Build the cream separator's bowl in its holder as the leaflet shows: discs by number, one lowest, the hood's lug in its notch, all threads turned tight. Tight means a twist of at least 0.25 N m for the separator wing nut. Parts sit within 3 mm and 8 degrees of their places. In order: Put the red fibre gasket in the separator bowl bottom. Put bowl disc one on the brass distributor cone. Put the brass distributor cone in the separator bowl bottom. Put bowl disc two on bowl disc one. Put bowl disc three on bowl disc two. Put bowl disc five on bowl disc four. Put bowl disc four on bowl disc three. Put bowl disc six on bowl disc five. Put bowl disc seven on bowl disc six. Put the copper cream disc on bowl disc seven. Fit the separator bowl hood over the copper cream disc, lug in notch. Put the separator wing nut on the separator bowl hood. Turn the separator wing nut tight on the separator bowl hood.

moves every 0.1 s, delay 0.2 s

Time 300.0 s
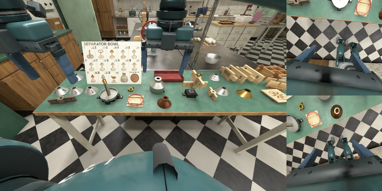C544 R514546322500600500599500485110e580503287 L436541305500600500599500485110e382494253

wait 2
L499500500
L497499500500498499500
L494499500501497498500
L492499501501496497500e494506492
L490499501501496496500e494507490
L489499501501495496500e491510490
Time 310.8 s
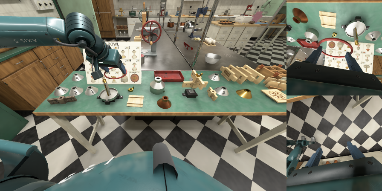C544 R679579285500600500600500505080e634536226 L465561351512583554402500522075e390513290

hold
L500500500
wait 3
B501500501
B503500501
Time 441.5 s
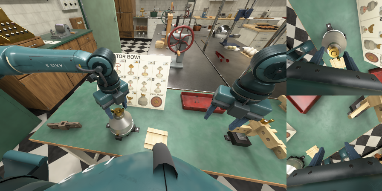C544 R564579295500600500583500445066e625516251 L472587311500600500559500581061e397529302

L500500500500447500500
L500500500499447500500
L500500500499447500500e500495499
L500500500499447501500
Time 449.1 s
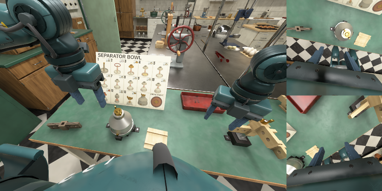C544 R564579295500600500583500445066e625516251 L457561301500600500599500483066e385522288

hold
hold
hold
hold
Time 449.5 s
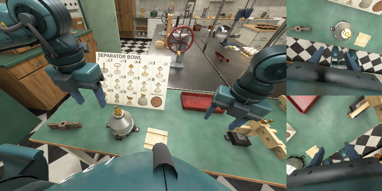C544 R564579295500600500583500445066e625516251 L457561301500600500599500483066e385522288

done
